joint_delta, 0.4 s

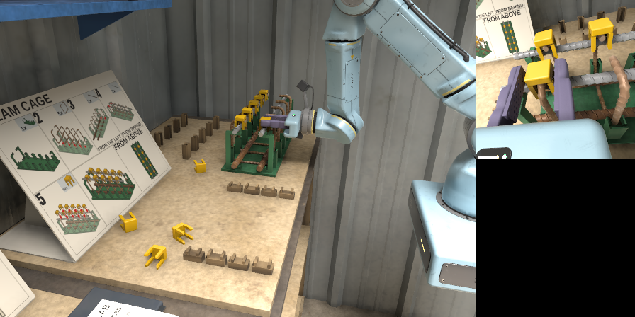R joints 9 43 -15 140 20 -118 -132, 558 -117 156, 100 1 0, 0 -100 1, 34. Torso joints 544. Base. Camera 376 880 468, 24 -89 -39, -97 -26 0

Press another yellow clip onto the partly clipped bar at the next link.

R478440468524449563501500
